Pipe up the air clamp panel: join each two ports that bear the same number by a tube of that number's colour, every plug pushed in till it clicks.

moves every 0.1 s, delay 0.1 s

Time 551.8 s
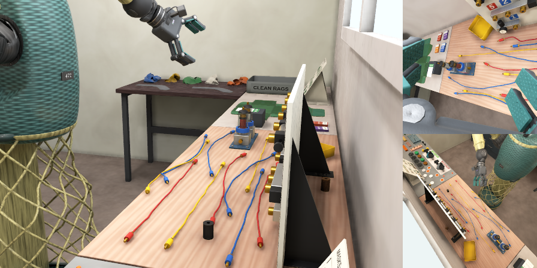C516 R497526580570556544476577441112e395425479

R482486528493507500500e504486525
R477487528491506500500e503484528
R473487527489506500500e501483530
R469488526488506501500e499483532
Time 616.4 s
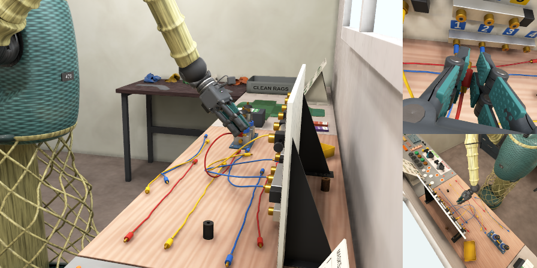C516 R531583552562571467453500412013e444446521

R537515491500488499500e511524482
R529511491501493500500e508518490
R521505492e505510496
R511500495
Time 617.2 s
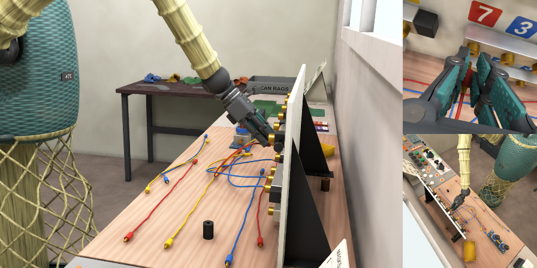C516 R552589548568571482474500403013e449456515

R504500499
R504500499500500499500
R505499499
R506499498
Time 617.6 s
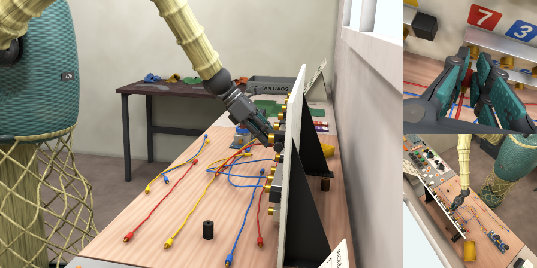C516 R554590548568571482474500403013e450457516

R507500498
R507500499
R507499498
R510500497
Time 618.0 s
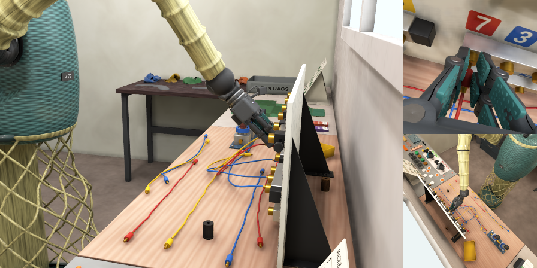C516 R556590547568571482474500403013e451457517

R512500496
R513500496
R515500495
R517500495
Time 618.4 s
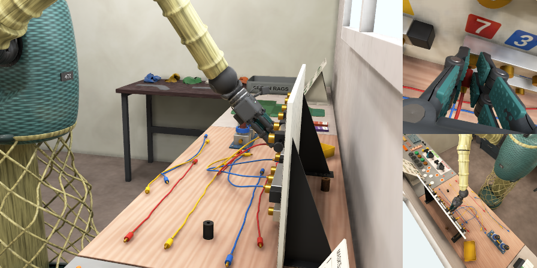C516 R557589547567572482474500403013e451457518

R517500495
hold
R516500495
hold
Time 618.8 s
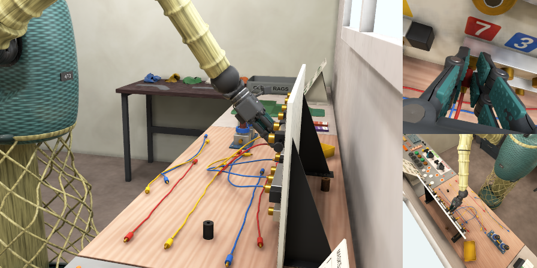C516 R558589546566573482474500403013e451457519

R513500496
R508500497
R503500499
R500500500
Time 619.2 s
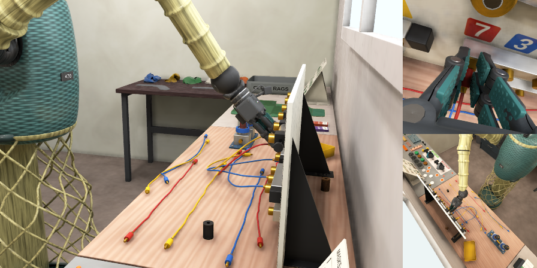C516 R559589546567572482474500403013e451457519

R497500500
R497500501
hold
hold
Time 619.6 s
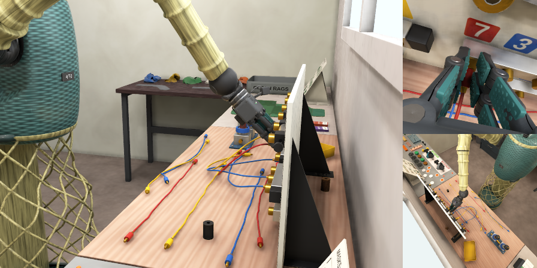C516 R558589546569570482474500403013e451458517

R499499500
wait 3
R500500500
hold
hold
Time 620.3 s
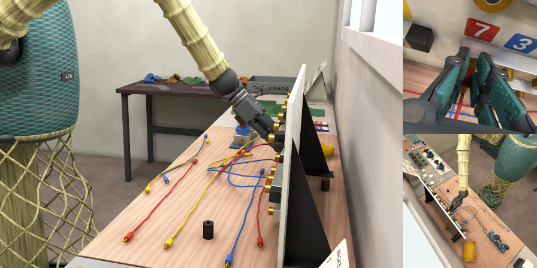C516 R558589546569570482474500403013e451458517

hold
R500500500500500500513
hold
hold
hold
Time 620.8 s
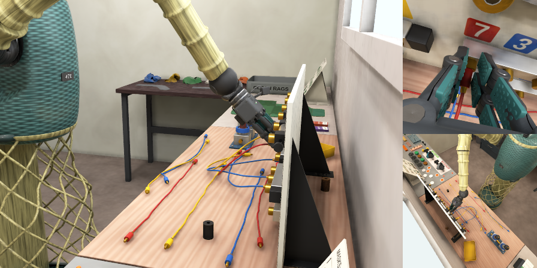C516 R558589546569570482474500403025e451458517

R497497501
R488490503
R480482504500501500500
R475480498500505500500
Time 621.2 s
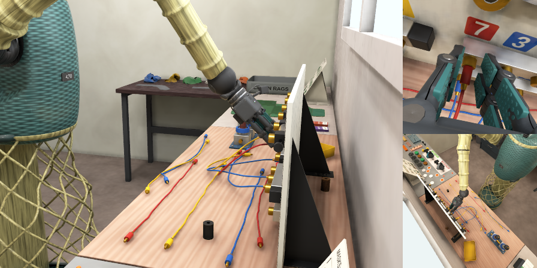C516 R556588547569570482474500403026e450456517

R474486488500509500500
R480498476500513500500
R486508468500517501500
R489514465500518501500e504507497
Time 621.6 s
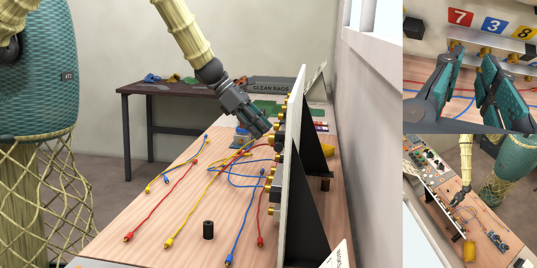C516 R546582542566570473462500407026e444448516

R489514464499518500500e505510494
R489513464500519500500
R489513464500519500500
R489513464500518501500
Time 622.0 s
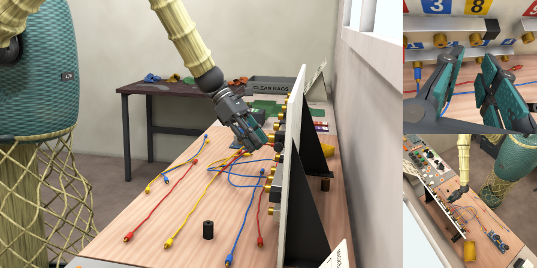C516 R541587528558570458441500419026e446451514

R489513465500518501500
R489513465499519500500
R488513464499519500500
R489513465500518500500
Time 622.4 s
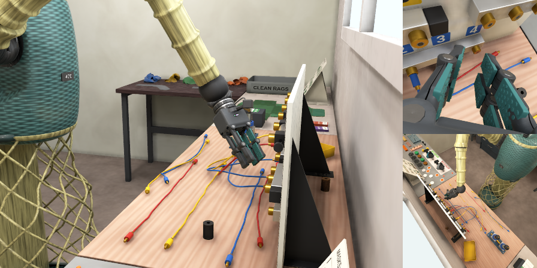C516 R536594510541571443419500442026e448456511

R489513465500518500500
R489513464500518500500
R489512465500518500500
R488513465499519500500
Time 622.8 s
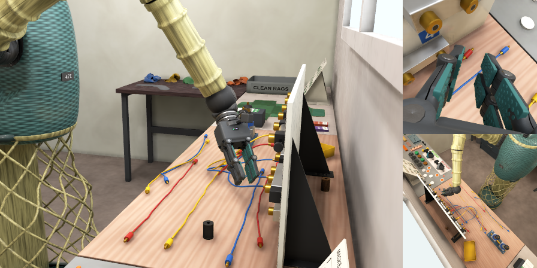C516 R531600494524571434406500466026e450463506

R489513465499519500500
R489513465500518501500
R489513465500518500500
R490515465500517500500
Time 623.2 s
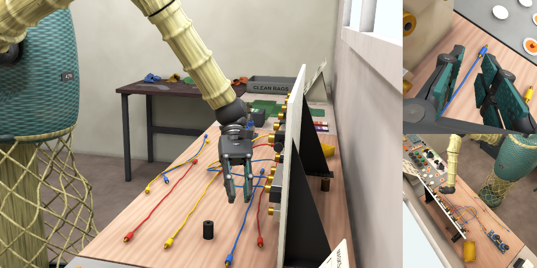C516 R527605480507571429400500491026e451471499

R491515466500515500500
R493515473500509500500
R495512482
R497506492
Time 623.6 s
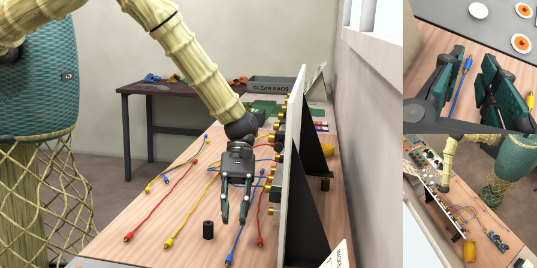C516 R522612464489571430401500516026e452480492

hold
hold
hold
R498510490500503500500
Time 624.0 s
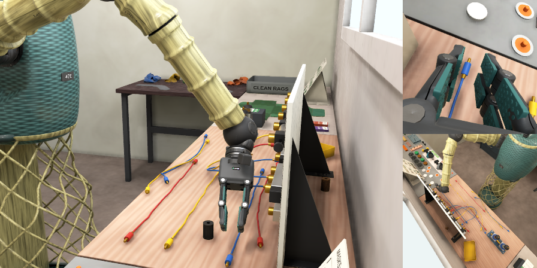C516 R521614462489571430401500516026e451481491

R496520481500507500500
R496527481500508500500
R497527485499506500500
R497521492499503500500
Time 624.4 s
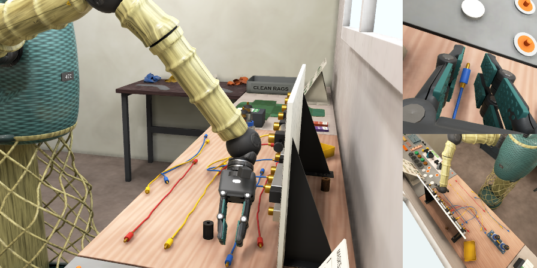C516 R520622455483571432403500524026e453489488

R499514498
R500507501
hold
hold
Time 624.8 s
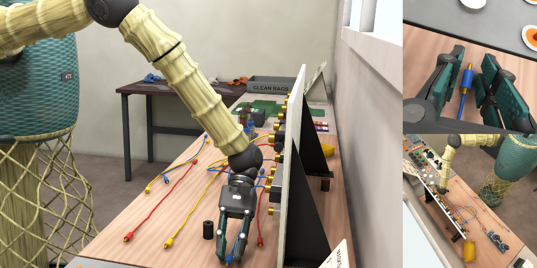C516 R520628453481570431404500527026e454495488

R500502500500500500474
hold
hold
hold
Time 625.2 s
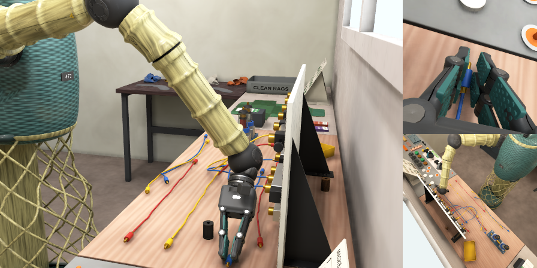C516 R520628453481570431404500526013e454495488

R500501500
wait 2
R500488498
R499474496
R498460494501499500500
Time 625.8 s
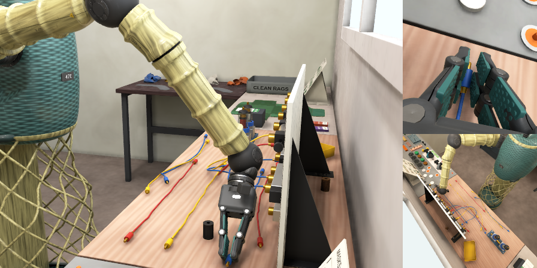C516 R520628453481570431404500526013e454494488

R496452494500497500500e484460495
R494448494500494500500e480454496
R493448494500491500500e476453495
R492447493500490500500
